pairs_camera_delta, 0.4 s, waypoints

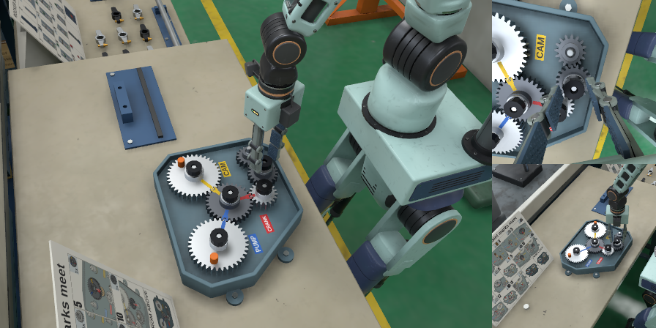R 39 -16 980, -7 65 76, 71 -50 49, 40. Base. Camera 828, 7 -65 -75

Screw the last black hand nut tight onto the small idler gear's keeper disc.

position x=-1 y=+0 z=+0 rotation rx=-0.4 ry=-0.1 rz=+0.1 grip=-22 | base forward=+0 left=+0 turn_left=+0.0
